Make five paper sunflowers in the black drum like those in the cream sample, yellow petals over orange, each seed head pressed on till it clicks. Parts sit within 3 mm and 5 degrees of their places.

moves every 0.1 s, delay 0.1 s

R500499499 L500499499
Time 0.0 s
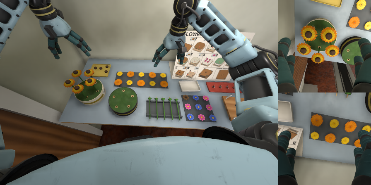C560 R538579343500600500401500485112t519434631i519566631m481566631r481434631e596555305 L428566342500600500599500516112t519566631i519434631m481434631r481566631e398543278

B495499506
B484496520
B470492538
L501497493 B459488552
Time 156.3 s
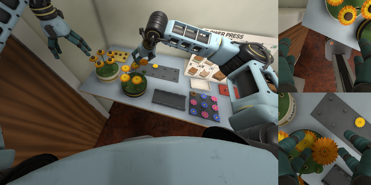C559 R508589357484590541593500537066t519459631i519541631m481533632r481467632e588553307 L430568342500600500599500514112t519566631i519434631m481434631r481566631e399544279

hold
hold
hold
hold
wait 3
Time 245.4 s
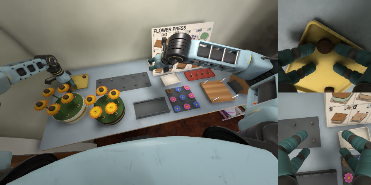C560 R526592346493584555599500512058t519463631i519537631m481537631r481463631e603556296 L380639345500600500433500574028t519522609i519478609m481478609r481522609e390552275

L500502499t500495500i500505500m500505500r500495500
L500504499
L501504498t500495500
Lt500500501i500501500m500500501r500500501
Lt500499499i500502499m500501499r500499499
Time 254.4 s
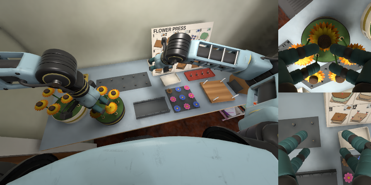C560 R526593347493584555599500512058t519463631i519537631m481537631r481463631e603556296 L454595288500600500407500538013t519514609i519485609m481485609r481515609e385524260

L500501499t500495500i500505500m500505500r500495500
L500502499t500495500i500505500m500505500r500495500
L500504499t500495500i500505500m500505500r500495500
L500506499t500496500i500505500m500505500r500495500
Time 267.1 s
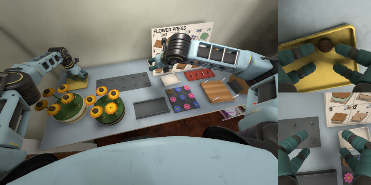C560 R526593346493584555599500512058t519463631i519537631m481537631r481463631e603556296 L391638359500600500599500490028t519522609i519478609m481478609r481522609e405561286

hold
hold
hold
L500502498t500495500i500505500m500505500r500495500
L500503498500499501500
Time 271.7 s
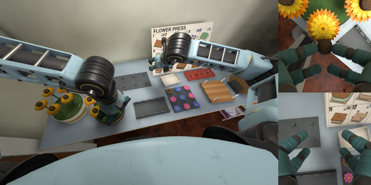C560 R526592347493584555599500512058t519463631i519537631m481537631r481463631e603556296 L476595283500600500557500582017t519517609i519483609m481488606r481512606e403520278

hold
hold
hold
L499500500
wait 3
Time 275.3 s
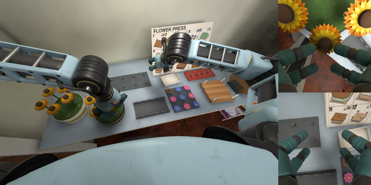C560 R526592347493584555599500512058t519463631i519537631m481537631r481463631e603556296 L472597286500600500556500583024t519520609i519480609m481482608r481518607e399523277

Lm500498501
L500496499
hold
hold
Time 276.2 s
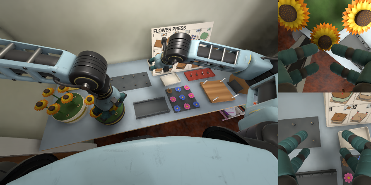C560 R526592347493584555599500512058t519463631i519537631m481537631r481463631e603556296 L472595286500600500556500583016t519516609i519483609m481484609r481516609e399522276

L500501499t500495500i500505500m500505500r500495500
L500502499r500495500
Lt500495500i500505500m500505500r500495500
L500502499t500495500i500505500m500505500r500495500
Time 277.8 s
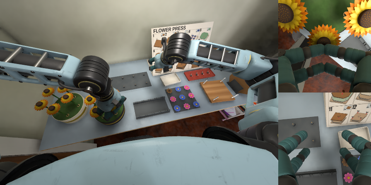C560 R526593347493584554599500512058t519463631i519537631m481537631r481463631e603556297 L472597286500600500556500583000t519505608i519493608m481494608r481505609e399523277

L500471498
Li500505497
hold
hold
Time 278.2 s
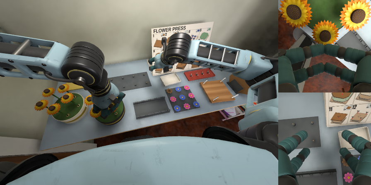C560 R526592347493583555599500512058t519463631i519537631m481537631r481463631e603556296 L472590286500600500556500583000t519505608i519494608m481494608r481505609e398520274

hold
Lt500498499i500503498m500503498r500497498
L499499499t500500501i500501500m500501500r500499500
L498495501500501500500t500511512i500490512m500490512r500510512
L494490505501503501500t500532523i500463524m500463524r500538524
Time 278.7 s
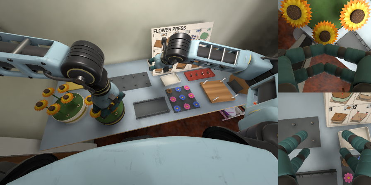C560 R526593346493584555599500512058t519463631i519537631m481537631r481463631e603556296 L472589286500600500556500583000t519506609i519493608m481493609r481506609e398520274

L485479513503507504500t500554521i500444521m500444521r500557521
L476470521505512506500t500550511
L467463530508516509500r500533501
L460460536509519510500t500513498i500485498m500485498r500515498
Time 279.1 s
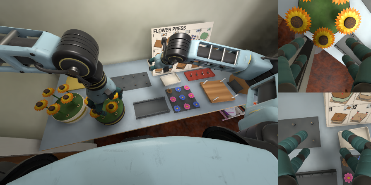C560 R526593347493584555599500512058t519463631i519537631m481537631r481463631e603556296 L469584289497600502561500579088t519553633i519449633m481449633r481551634e396519272

L457462540511519511500
L456466540512518512500r500503499
L463474534511514510500e489499485
L472482525509510508500
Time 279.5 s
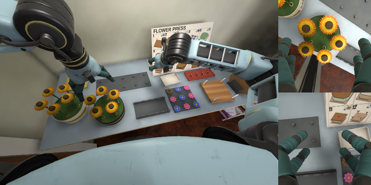C560 R526593347493584555599500512058t519463631i519537631m481537631r481463631e603556296 L456572302489598514576499565112t519566631i519434631m481434631r481566632e391519266

L483489514506506505500
hold
L497498502
hold
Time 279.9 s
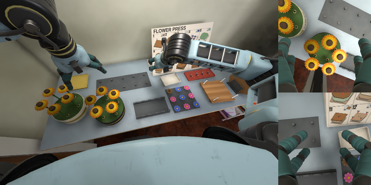C560 R526593347493584555599500512058t519463631i519537631m481537631r481463631e603556296 L449568309484596523582500558112t519566631i519434631m481434631r481566631e389519262

L500500500500500501500
hold
hold
L503503499499499499500t500494500i500506500m500506500r500494500
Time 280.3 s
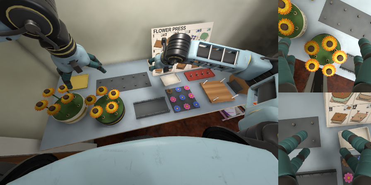C560 R526593347493584555599500512058t519463631i519537631m481537631r481463631e603556296 L448568309483596523582500558112t519566631i519434631m481434631r481566631e389519263

L506507500497496497500t500488500i500512500m500512500r500488500
L511515502494492495500i500512500
L514523504492489493500t500489500i500511500m500511500r500489500
L514533505490487491500t500489500i500511500m500511500r500490500
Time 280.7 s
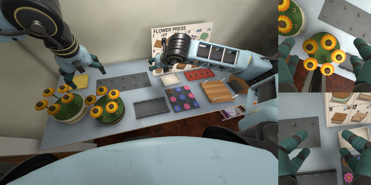C560 R526593347493584555599500512058t519463631i519537631m481537631r481463631e603556296 L450570310485597520580500560097t519556631i519443631m481443632r481557632e390519264

L510542504490487490500t500489497i500511498m500511499r500489499
L503550502490487490500t500489491i500511493m500511494r500489494
L497553501491489491500t500486485i500512487m500511488r500489488e492524505
L494546499493491492500t500485483i500516482m500516482r500484482
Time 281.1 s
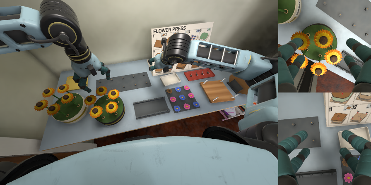C560 R526593346493584555599500512058t519463631i519537631m481537631r481463631e603556296 L454582311492599507570500571071t519543629i519456630m481455630r481545630e391524269

L494534499496494494500t500488487i500514485m500514484r500486484
L496520499t500491491i500511489m500511488r500489488
Lt500491496i500509494m500509493r500491493
Lt500490498i500508496m500508496r500492496
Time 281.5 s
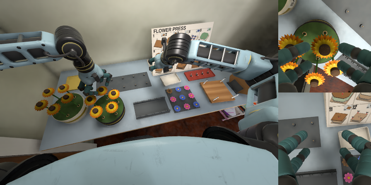C560 R526593346493584555599500512058t519463631i519537631m481537631r481463631e603556296 L452595311499600500564500577039t519527611i519472613m481471613r481529613e389530270

Lt500489499i500509498m500510498r500490498
Lt500494500i500506499m500509499r500491499
Lt500495500i500505500m500506500r500494500
Li500505500m500505500r500495500
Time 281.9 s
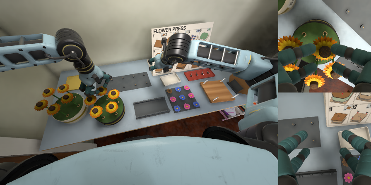C560 R526593346493584555599500512058t519463631i519537631m481537631r481463631e603556296 L452595311500600500564500577018t519515609i519481609m481481609r481519609e388531270

Lt500499499i500501499m500501499r500499499
Lt500498499i500504498m500504498r500496498
Lt500499500i500501500m500501500r500499500
Lt500498499i500503499m500503499r500497499
Lt500497499i500505498m500504498r500496498
Lt500501501i500501501m500500501r500499501
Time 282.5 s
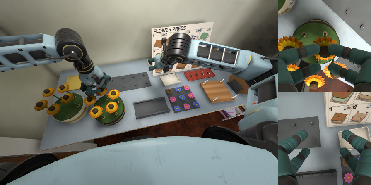C560 R526593346493584555599500512058t519463631i519537631m481537631r481463631e603556296 L452595311500600500564500577009t519512608i519486608m481487608r481513608e388531270

Lt500502501i500500501r500500501
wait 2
L500502499499499500500
L501506499
L501509499
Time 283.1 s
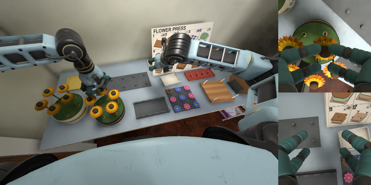C560 R526593346493584555599500512058t519463631i519537631m481537631r481463631e603556296 L452596311500600500564500577010t519513609i519487609m481487609r481512609e388531270

L501511499
L501509499
L500506499
L500504499
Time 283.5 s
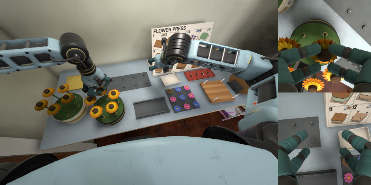C560 R526593346493584555599500512058t519463631i519537631m481537631r481463631e603556296 L452599311500600499563501577010t519513609i519487609m481487609r481512609e389532271

L499502500
L498501501
L497500501
hold
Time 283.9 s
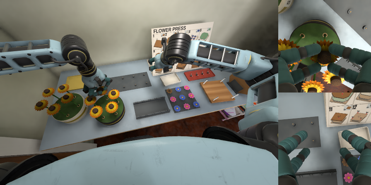C560 R526593346493584555599500512058t519463631i519537631m481537631r481463631e603556296 L452600311500600499563501577010t519513609i519487609m481487609r481512609e389532271

L498499500
hold
hold
L500498499
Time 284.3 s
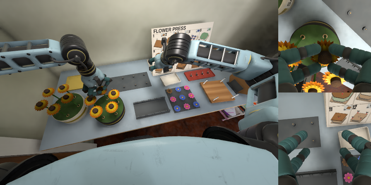C560 R526593346493584555599500512058t519463631i519537631m481537631r481463631e603556296 L452600312500600499563501577010t519513609i519487609m481487609r481512609e388533270

L500497499
L500493499
L500489499
L500481499
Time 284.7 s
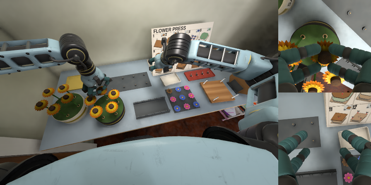C560 R526593346493584555599500512058t519463631i519537631m481537631r481463631e603556296 L451599312500600499563501577010t519513609i519487609m481487609r481512609e388532270

L500471499
L500471499
L500479499
hold
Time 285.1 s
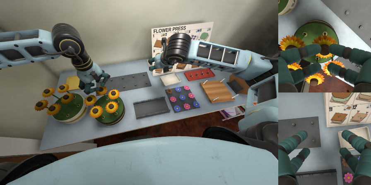C560 R526593346493584555599500512058t519463631i519537631m481537631r481463631e603556296 L451592312500600500563500577010t519513609i519487609m481487609r481512609e388530269

hold
hold
hold
L500498499t500507500i500493500m500493500r500508500
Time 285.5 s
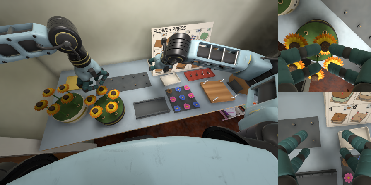C560 R526593346493584555599500512058t519463631i519537631m481537631r481463631e603556296 L451589312500600499563501577010t519513609i519487609m481487609r481512609e388529269

L500495499t500515504i500484504m500485504r500516504
L498487499502502501500t500526515i500472519m500472518r500529519
L495476498504505503500t500534521i500462522m500462521r500538522e500488493
L489461497507509507500t500537517i500460517m500460517r500540517
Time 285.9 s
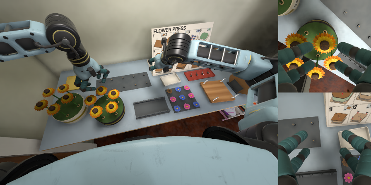C560 R526593346493584555599500512058t519463631i519537631m481537631r481463631e603556296 L451587312499600500564500577047t519532619i519469619m481469619r481531620e388529269

L484451495510511510500i500472507m500472507r500528507
L483454494510510510500i500484501m500484501r500516501
L485464494508508509500t500506499
L489478496
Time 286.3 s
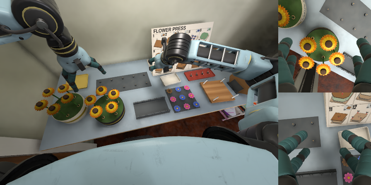C560 R526593346493584555599500512058t519463631i519537631m481537631r481463631e603556296 L446573311491599511572499569112t519564632i519435631m481435631r481565631e387523264

Lt500502500
L498496499
L500499499501500501500
hold
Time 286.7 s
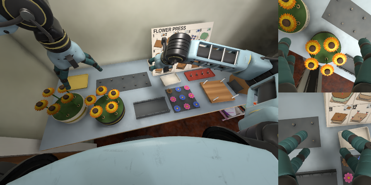C560 R526593347493584554599500512058t519463631i519537631m481537631r481463631e603556296 L444569311488598514574500567112t519566631i519434631m481434631r481566631e387522262

hold
L500500498500500500500
hold
hold
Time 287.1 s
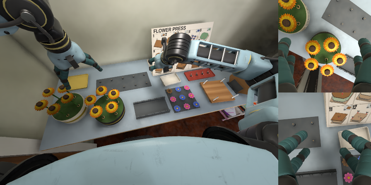C560 R526593347493584555599500512058t519463631i519537631m481537631r481463631e603556296 L444569311487598515574500567112t519566631i519434631m481434631r481566631e387522262

L500499499
hold
hold
hold
